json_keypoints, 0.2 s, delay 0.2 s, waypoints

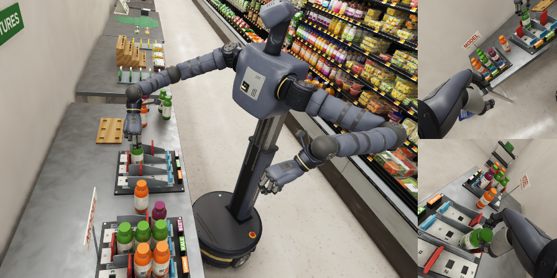R 610 -121 177, 0 0 -100, 39 92 0, 31, tips 14 22 124, 24 68 125, 7 69 125, -10 43 55, -22 42 51. L 368 434 318, -1 0 -100, -91 41 1, 18, tips 15 -30 124, 24 -64 125, 6 -63 125, -10 -41 66, -21 -39 59. Base. Camera 944 759 921, -52 -62 -59, -82 54 16
{"right": {"points": [610.6, -121.3, 296.9, 600.4, -144.3, 176.8, 620.5, -97.4, 176.9], "thumb": [14.4, 22.1, 124.1], "index": [24.1, 67.6, 125.1], "middle": [6.5, 68.6, 125.3], "ring": [-9.9, 43.5, 55.3], "little": [-21.9, 41.8, 50.6]}, "left": {"points": [369.6, 433.2, 438.2, 350.7, 441.4, 318.4, 385.4, 425.7, 317.9], "thumb": [15.0, -30.3, 124.1], "index": [23.8, -63.7, 125.1], "middle": [6.4, -63.2, 125.0], "ring": [-9.7, -40.6, 66.4], "little": [-21.0, -39.4, 59.2]}, "base": [0.0, 0.0, 0.000]}

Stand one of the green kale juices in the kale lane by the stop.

{"right": {"points": [610.5, -122.1, 293.7, 603.3, -138.3, 173.7, 617.6, -105.1, 173.8], "thumb": [17.4, 52.0, 114.1], "index": [21.8, 53.2, 120.4], "middle": [6.1, 52.8, 118.5], "ring": [-10.0, 43.7, 55.1], "little": [-21.4, 41.4, 50.6]}, "left": {"points": [369.0, 433.7, 438.2, 350.0, 441.9, 318.4, 384.9, 426.1, 317.9], "thumb": [15.0, -29.7, 124.2], "index": [23.8, -64.2, 124.8], "middle": [6.4, -63.4, 124.9], "ring": [-9.7, -40.6, 65.9], "little": [-20.9, -39.5, 58.9]}, "base": [-0.7, 0.0, -0.001]}
